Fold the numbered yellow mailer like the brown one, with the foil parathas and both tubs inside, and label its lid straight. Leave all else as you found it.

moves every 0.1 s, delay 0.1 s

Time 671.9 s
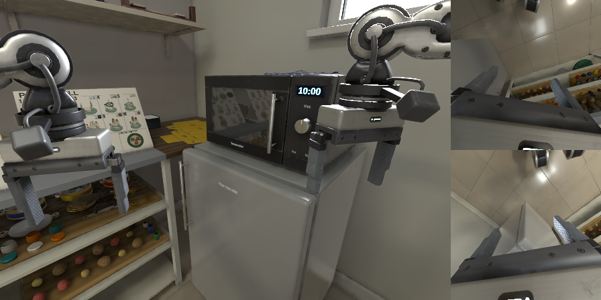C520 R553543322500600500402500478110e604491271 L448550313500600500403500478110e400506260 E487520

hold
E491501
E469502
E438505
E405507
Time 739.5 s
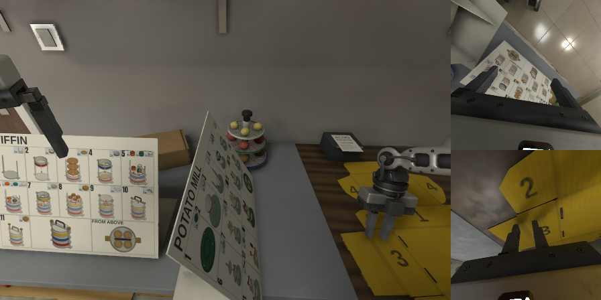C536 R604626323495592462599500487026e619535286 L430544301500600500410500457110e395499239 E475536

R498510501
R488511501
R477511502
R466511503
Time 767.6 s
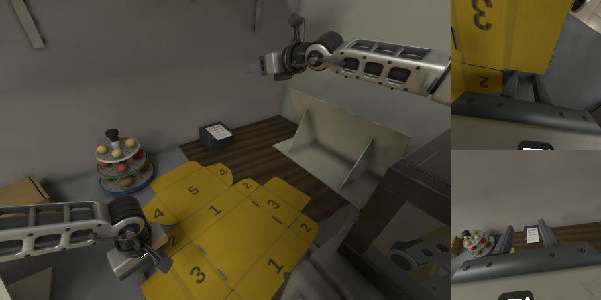C536 R524538406445535576581500559050e600523309 L457633304500600500427500431030e408543265 E475536

L501501478500494499500
L501501477499493499500
L501501473499492500500
L501501470499492500500
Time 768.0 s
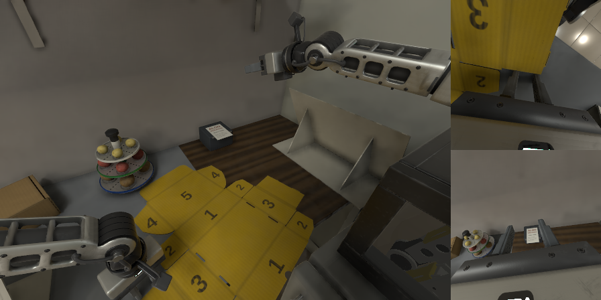C536 R524538406445534576581500559050e600523309 L458633295500600500435500424029e405542262 E475536

L503501468499491500500
L504501469500491500500
L504501471500491500500
L504499475500492499500
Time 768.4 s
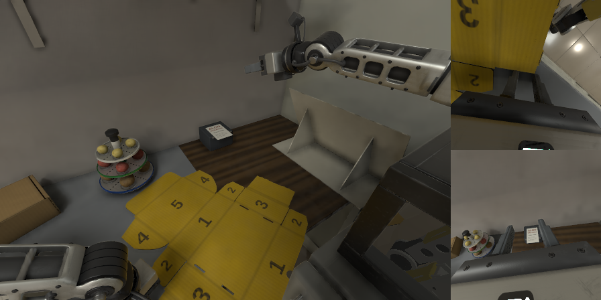C536 R524538406445534576581500559050e600523309 L459633281500600501445500416029e401542258 E475536

L502492489
L500484506501499499511
L503486524502500499500
L507492534503500498520
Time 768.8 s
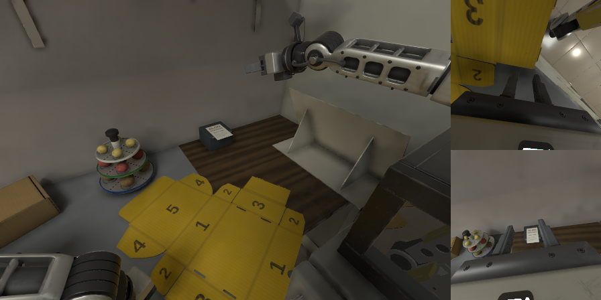C536 R524538406445534576581500559050e600523309 L460628279501600502450502413040e398541256 E475536

L508497532503500498500
L506499523503500499500
L503500512
hold
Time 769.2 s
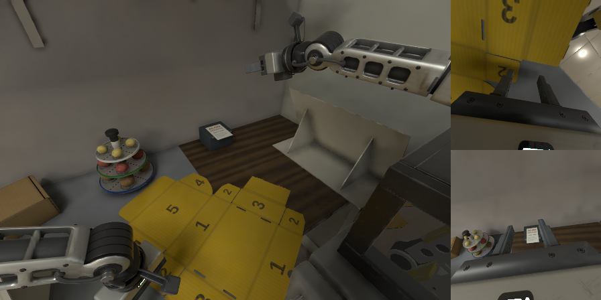C536 R524538406445535576581500559050e600523309 L462627291503600506450507413049e402541260 E475536

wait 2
L500500500
R499500500500500501500
R496500499499499502500
R493501498498499504500
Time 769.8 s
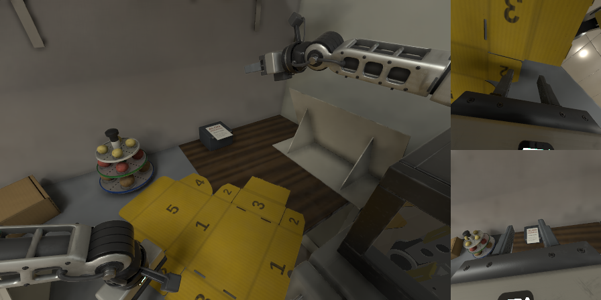C536 R524538406444534576581501559050e600523309 L462627291503600506450507413049e402541260 E475536

R491501498496499505500
R489501498495498506500
R486500498495498508500e494497505
R484500497495498510500e495498504
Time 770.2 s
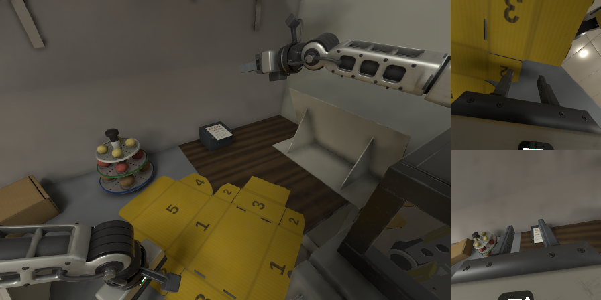C536 R519538405440534572579511561050e599524310 L463627291503600506450507413049e402541260 E475536

R483498497494498512500e494497504
R482499498492498513500e493499505
R480496498492499514500e491500507
R479497498491499515500e491498506
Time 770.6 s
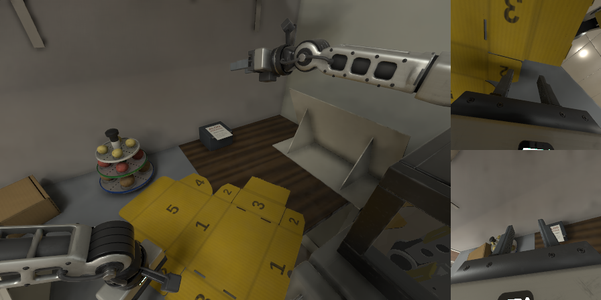C536 R512538404432529567573531561050e596523312 L462627291503600506450507413049e402541260 E475536

R480496500490500516500e490497506
R480494501489501517500e489499507
R481495502489501518500e489500507
R482495504488502519500
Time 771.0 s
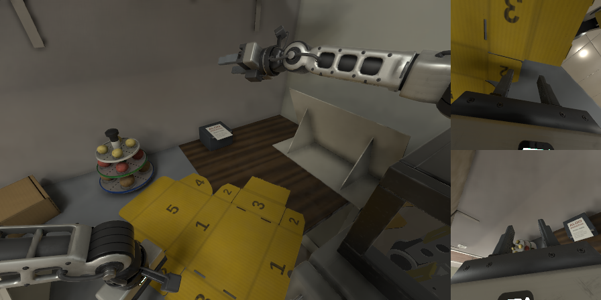C536 R503536404426522563562557553050e592522315 L463627291503600506450507413049e402541260 E475536

R483496506487504519500
R485497508486506519500
R486498510485507519500
R489501512484508520500
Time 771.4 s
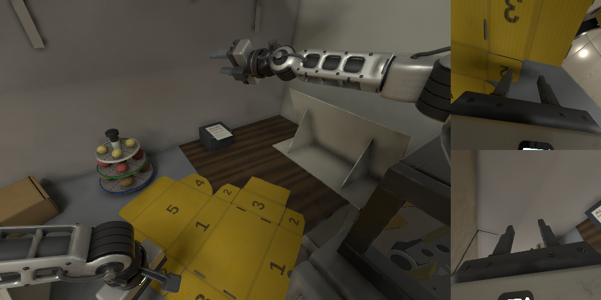C536 R496534407425513565545582535050e587522318 L462627291503600506450507413049e402541260 E475536

R491504513484509519500e485500507
R493508514483510518500e485503507
R494512515481512518500
R495516515480513517500
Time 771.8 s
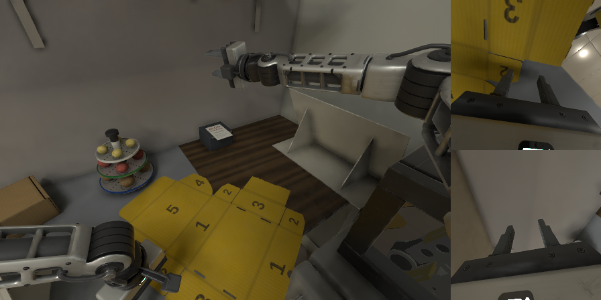C536 R492537413432510573523597508050e580523321 L462627291503600506450507413049e402541260 E475536

R496520513480513516500e483502506
R498524512480514515500e484504505
R500530510478515513500e484502504
R501533507478515511500e484502504
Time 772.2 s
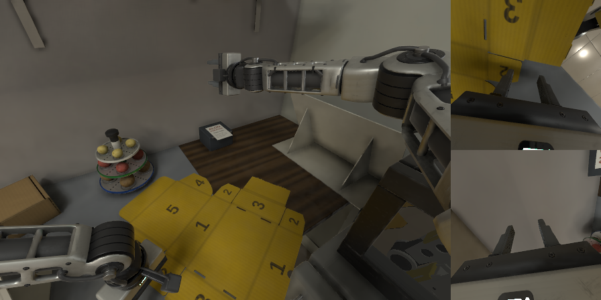C536 R490546419445519581498597476050e572523324 L463627291503600506450507414049e402541260 E475536

R501537503478514510500e484503504
R503542500477515508500e486504502
R511547498477517504500e486505503
R521554495476518500500e489506502
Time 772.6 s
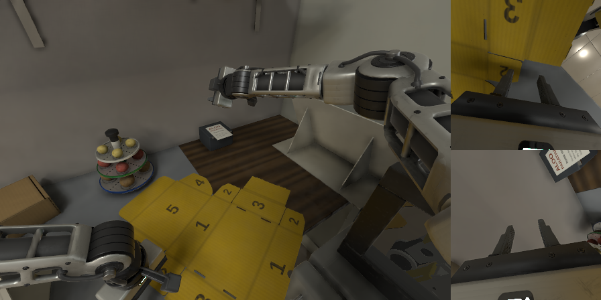C536 R492563420460541582477582448050e565525326 L463627291503600506450507413049e402541260 E475536

R528560491475518497500e491511502
R529560485475516495500e492510501
R525557477475514495500
R521551471475512495500
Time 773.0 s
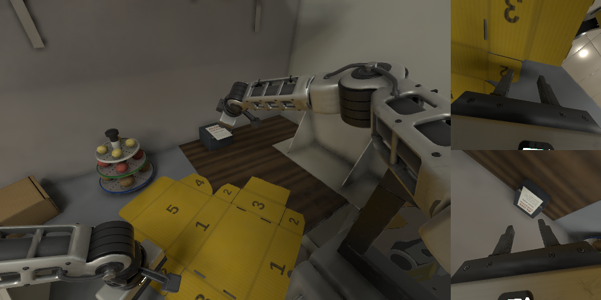C536 R503588415482570569465561429050e561528326 L463627291503600506450507414049e402541260 E475536

R518546467475510496500e493510501 Le500499500
R514541465476508497500e492507502
R510535465477507498500e494508500
R507530465478505498500e494511500
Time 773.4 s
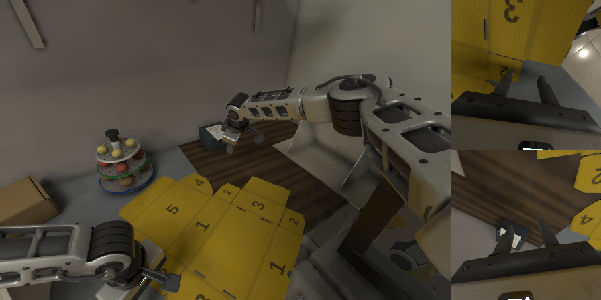C536 R510608400495591541456535417050e559533327 L462627291503600506450507413049e402541260 E475536

R504525466480504499500e493509501
R502519469482503500500e493506501
R501515472485502500500e497507500
R500512475487502500500e497505500
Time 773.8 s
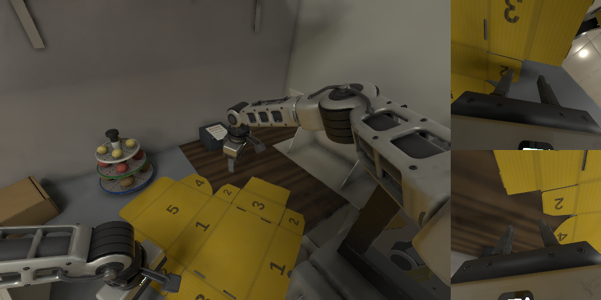C536 R512618386498599513452510413050e556536327 L463627291503600506450507413049e402541260 E475536

R499509479488502501500e496505500
R498506483490501501500e496505500
R499505487493500501500e498502500
R499503492496500500500e499500499
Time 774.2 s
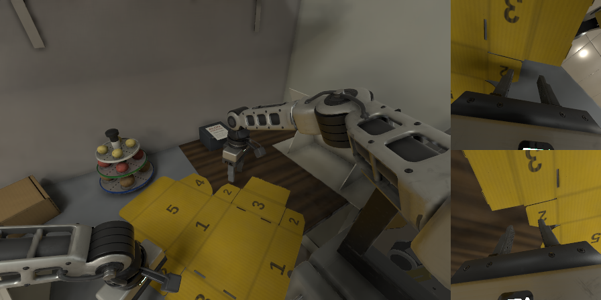C536 R512621378497600497450496414050e555539327 L463627291503600506450507414049e402541260 E475536

R500501496498500500500
hold
hold
hold
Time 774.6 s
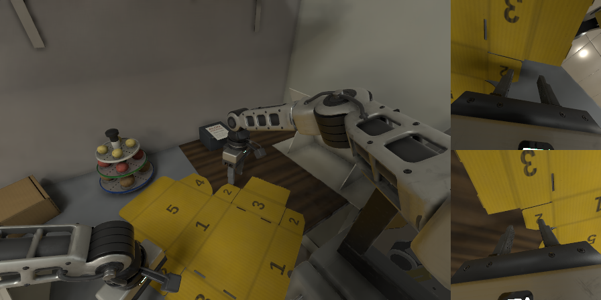C536 R512622376497600494450493414050e555539327 L463627291503600506450507413049e402541260 E475536

R498508496 L506501508500500499500
R497517492 L511502515
R497522492 L511507515
R498521495 L507512511
